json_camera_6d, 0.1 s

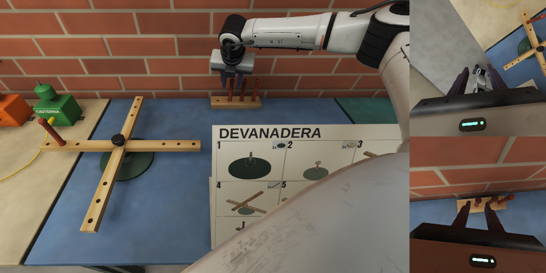R 102 -200 704, 12 22 97, 97 17 -16, 42. L -443 93 129, 0 67 75, 45 -67 59, 54. Base. Head -31 48. Camera 503, 0 -67 -74
{"right": {"position": [0.102, -0.200, 0.704], "rotation": [0.197, -0.962, 0.189, 0.973, 0.168, -0.159], "gripper": 0.042}, "left": {"position": [-0.443, 0.093, 0.129], "rotation": [-0.893, -0.337, 0.299, 0.450, -0.666, 0.595], "gripper": 0.054}, "base": [0.000, 0.000, 0.000], "head": [-0.542, 0.839]}

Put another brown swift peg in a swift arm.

{"right": {"position": [0.105, -0.194, 0.731], "rotation": [0.196, -0.963, 0.187, 0.973, 0.168, -0.156], "gripper": 0.042}, "left": {"position": [-0.442, 0.093, 0.129], "rotation": [-0.893, -0.337, 0.299, 0.450, -0.666, 0.595], "gripper": 0.054}, "base": [0.000, 0.000, 0.000], "head": [-0.541, 0.839]}
